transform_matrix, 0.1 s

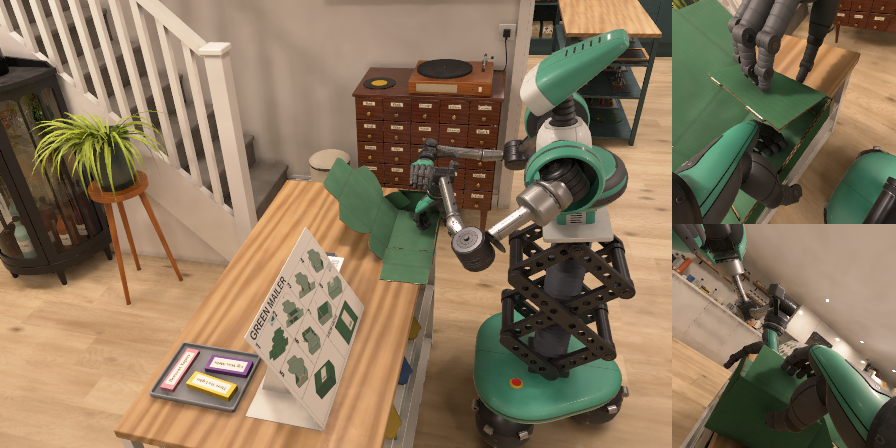R 455 -96 894, 0 74 -68, 1 68 74, 64, tips 15 7 125, 21 87 125, 4 84 125, -13 87 121, -27 90 109. L 399 4 829, -35 0 -94, -87 37 33, 57, tips 15 -10 124, 21 -83 126, 4 -81 125, -13 -83 121, -28 -85 110. Base. Camera 248 1603 1884, 25 -80 -55, -96 -26 -6
right matrix: -1.000 0.014 0.004 0.455 0.012 0.678 0.735 -0.096 0.008 0.735 -0.678 0.894; gripper: 0.064; thumb: 0.015 0.007 0.125; index: 0.021 0.087 0.125; middle: 0.004 0.084 0.125; ring: -0.013 0.087 0.121; little: -0.027 0.090 0.109
left matrix: -0.352 -0.867 -0.352 0.399 -0.927 0.375 0.003 0.004 0.130 0.327 -0.936 0.829; gripper: 0.057; thumb: 0.015 -0.010 0.124; index: 0.021 -0.083 0.126; middle: 0.004 -0.081 0.125; ring: -0.013 -0.083 0.121; little: -0.028 -0.085 0.110
base: 0.000 0.000 0.000

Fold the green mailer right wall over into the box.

right matrix: -1.000 -0.001 -0.006 0.461 -0.006 0.628 0.778 -0.089 0.003 0.778 -0.628 0.897; gripper: 0.065; middle: 0.004 0.086 0.126
left matrix: -0.340 -0.863 -0.375 0.398 -0.919 0.389 -0.062 0.008 0.199 0.324 -0.925 0.819; gripper: 0.064; index: 0.021 -0.090 0.125; middle: 0.003 -0.088 0.127; ring: -0.013 -0.083 0.122
